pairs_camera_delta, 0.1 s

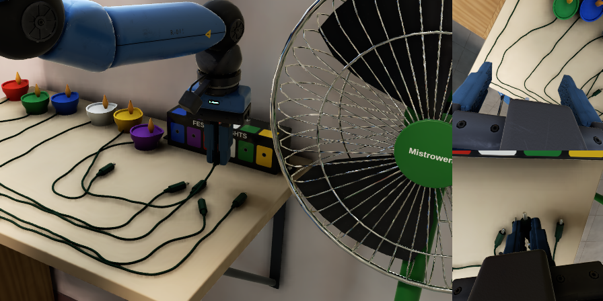R -13 7 941, -1 87 49, 95 15 -26, 12. L -496 -250 1051, -2 89 46, 100 6 -7, 94. Base. Camera 505, 2 -89 -46

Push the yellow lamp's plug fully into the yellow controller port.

R: position x=+33 y=+4 z=+1 rotation rx=+0.3 ry=+7.2 rz=+3.6 grip=-12 | L: position x=+0 y=+0 z=+0
